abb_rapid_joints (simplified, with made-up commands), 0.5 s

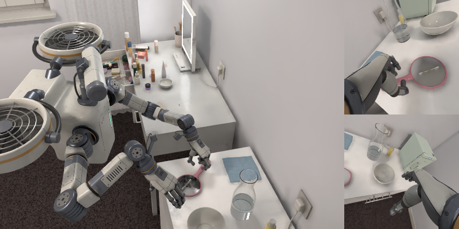R joints 96 79 -68 122 -105 94 -126, 406 -299 258, -1 0 -100, 97 -26 -1, 96, tips 15 -12 123, 21 106 124, 4 106 125, -13 107 122, -28 104 102. L joints 39 22 -39 96 44 -71 22, 497 15 46, -10 -26 -96, -91 41 -2, 20, tips 17 -23 107, 17 -72 108, 6 -43 74, -10 -40 66, -21 -39 60. Torso joints 480. Camera 539 -1013 1258, -12 75 -65, 99 14 -1
T_ROB_R: MoveAbsJ [96.4,78.9,-67.7,122.2,-104.6,93.8,-125.5], v10, fine, tool0;
T_ROB_R: g_MoveTo 96.0;
T_ROB_R: Set_thumb [15.0,-12.0,123.1];
T_ROB_R: Set_index [21.1,105.6,124.2];
T_ROB_R: Set_middle [4.0,106.3,125.3];
T_ROB_R: Set_ring [-12.5,106.7,121.6];
T_ROB_R: Set_little [-28.1,104.4,102.2];
T_ROB_L: MoveAbsJ [39.0,22.0,-38.6,95.5,43.9,-71.4,22.3], v10, fine, tool0;
T_ROB_L: g_MoveTo 19.6;
T_ROB_L: Set_thumb [16.8,-22.8,106.8];
T_ROB_L: Set_index [16.9,-71.6,107.6];
T_ROB_L: Set_middle [6.0,-43.2,74.4];
T_ROB_L: Set_ring [-9.6,-40.0,66.0];
T_ROB_L: Set_little [-21.3,-39.3,59.7];
Set_torso [480.4];

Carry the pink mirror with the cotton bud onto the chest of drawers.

T_ROB_L: MoveAbsJ [43.2,25.1,-34.9,103.7,48.8,-81.2,26.0], v150, fine, tool0;
T_ROB_L: g_MoveTo 19.1;
T_ROB_L: Set_thumb [16.8,-22.7,106.8];
T_ROB_L: Set_index [16.7,-71.9,107.7];
T_ROB_L: Set_middle [6.0,-43.2,74.6];
T_ROB_L: Set_ring [-9.7,-40.1,65.9];
T_ROB_L: Set_little [-21.0,-39.3,59.1];
